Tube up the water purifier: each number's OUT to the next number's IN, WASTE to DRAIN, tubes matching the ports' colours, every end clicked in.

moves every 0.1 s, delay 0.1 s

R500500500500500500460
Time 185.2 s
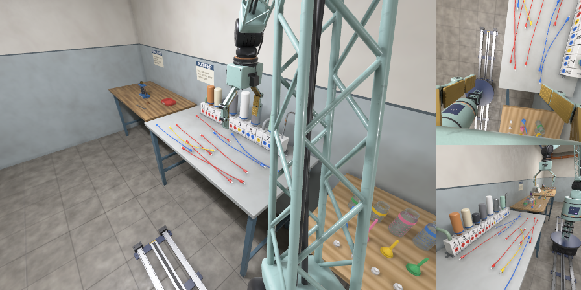C534 R528599439500600500576500565176e531457336 E459534

R495501496501498501460
R487502491502496502460
R483501488503495502460
R483501489502495502460
R489501492501496502460
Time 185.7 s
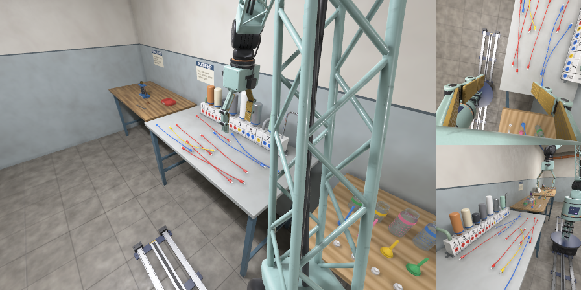C534 R521600435498600503572499570123e529455331 E459534

R496501497500498501460
R499500500500499501460
R500500500500500501460
R500500500500500501460
R500500500500500500461
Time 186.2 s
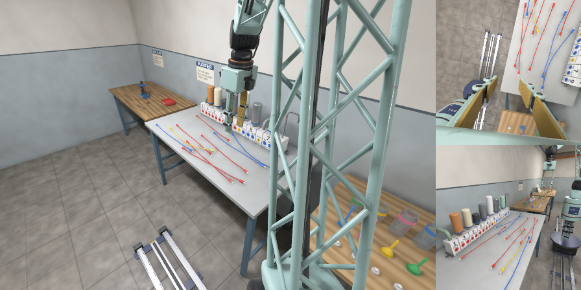C534 R520600434496600504570500571051e529455330 E459534

hold
hold
hold
hold
B503500497
B508500493
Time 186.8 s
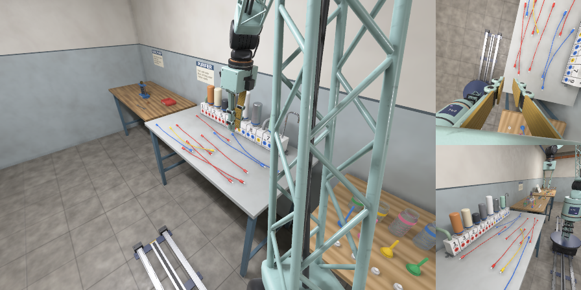C534 R520600434496600504570500571026e529455330 E459534

B515500488
B520500484
B526501479
B531501474
B537502470
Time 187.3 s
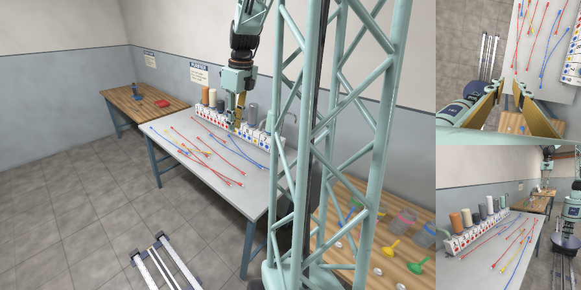C534 R520600434496600504570500571026e528455331 E459534

B542503466
B547504463
B551507460
R500500500 B555509456
B559511453
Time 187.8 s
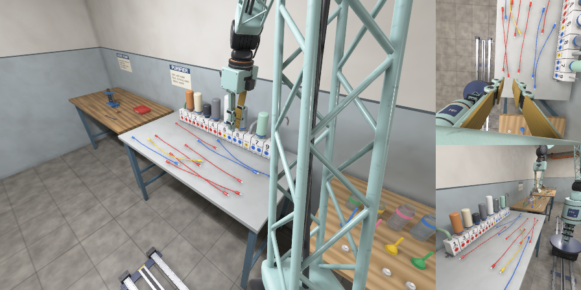C534 R520600434496600504570500571026e528455332 E459534

B562514451
B564516450
B566520448
B567524446
B568526445
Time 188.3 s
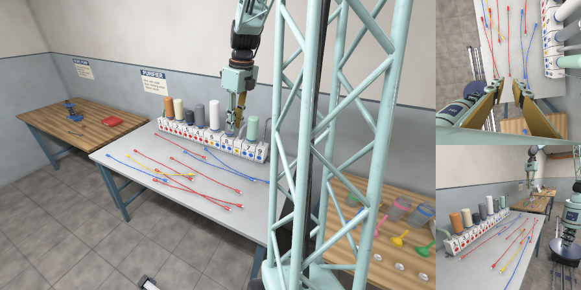C534 R520600434496600504570501571026e527455332 E459534

B567529445
B566532445
B564535446
B561537447
B558537448
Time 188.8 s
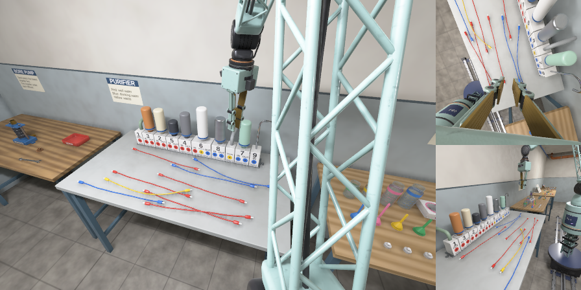C534 R520600434496600503570501571026e527455331 E459534

B554538449
B549539451
B546539454
B542538457
B537536460
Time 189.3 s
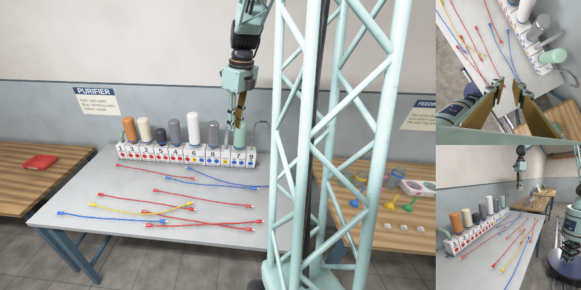C534 R520600434496600504570500571026e527455330 E459534

B532533463
B528530467
B524527471
B519523475
B515519479
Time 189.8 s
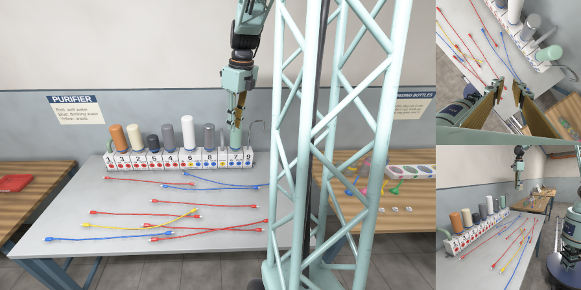C534 R520600434496600504570500571026e528455330 E459534

B511515484
B508512489
B505507493
hold
hold
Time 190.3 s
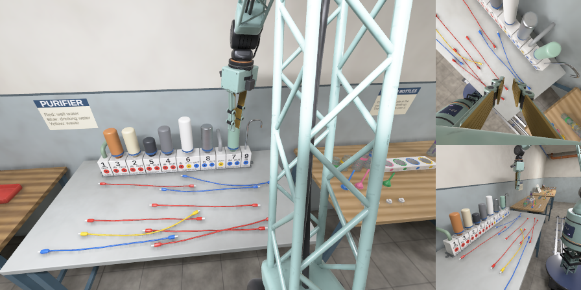C534 R520600434496600504570500571026e529455330 E459534

hold
hold
hold
hold
E511507
E534521
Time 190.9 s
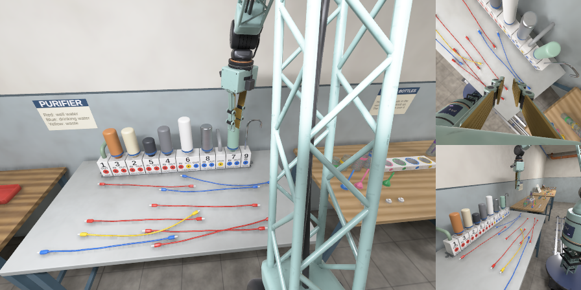C535 R522600434496600504571500571026e530455330 E460535

E558536
E566541
E552532
hold
hold
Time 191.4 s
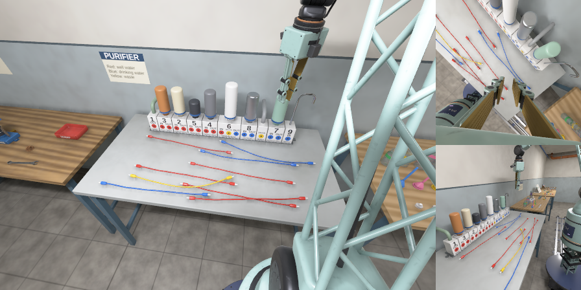C544 R576597422498600505587500549026e556451319 E475544

hold
hold
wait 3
R500502500
R500507500e500507500
R500514500e500515499
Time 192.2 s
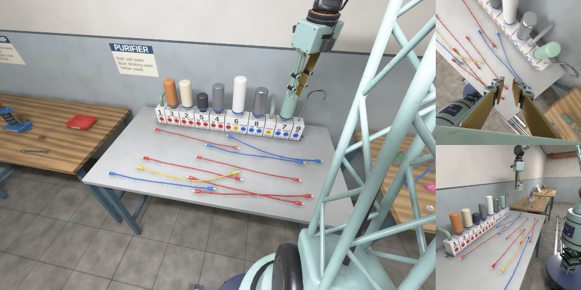C545 R579597421498600505588500547026e557452319 E476545

R500521500e500521500
R500525500e500522501
R500526500e500522502
R500524500e500521501
R500520500e500520499
